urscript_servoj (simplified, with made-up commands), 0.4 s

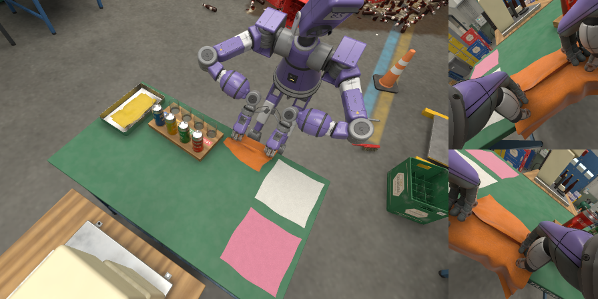R joints 102 39 -107 126 -149 80 -81, 427 -77 15, -4 0 -100, 100 -1 -4, 12, tips 15 33 125, 21 60 125, 4 60 125, -12 61 122. L joints 95 42 -100 129 29 -83 94, 417 82 15, -4 0 -100, -100 1 4, 12, tips 15 -33 125, 21 -60 125, 4 -61 125, -13 -62 122. Torso joints 443. Base. Camera 1117 171 1035, -48 -23 -85, -53 85 6
right: servoj([1.7720, 0.6857, -1.8590, 2.2064, -2.5935, 1.4014, -1.4082])
right: rq_move(222)
right: set_thumb([0.015, 0.033, 0.125])
right: set_index([0.021, 0.060, 0.125])
right: set_middle([0.004, 0.060, 0.125])
right: set_ring([-0.012, 0.061, 0.122])
left: servoj([1.6573, 0.7368, -1.7462, 2.2479, 0.5042, -1.4419, 1.6438])
left: rq_move(222)
left: set_thumb([0.015, -0.033, 0.125])
left: set_index([0.021, -0.060, 0.125])
left: set_middle([0.004, -0.061, 0.125])
left: set_ring([-0.013, -0.062, 0.122])
set_torso([0.443])
set_base([0.000, 0.000, 0.0000])

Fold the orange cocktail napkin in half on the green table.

right: servoj([1.7724, 0.6849, -1.8583, 2.1965, -2.5919, 1.3946, -1.4138])
right: rq_move(214)
right: set_thumb([0.015, 0.033, 0.124])
right: set_index([0.021, 0.065, 0.126])
right: set_middle([0.004, 0.061, 0.126])
left: servoj([1.6562, 0.7356, -1.7457, 2.2351, 0.5047, -1.4332, 1.6384])
left: rq_move(211)
left: set_thumb([0.015, -0.033, 0.124])
left: set_index([0.022, -0.067, 0.127])
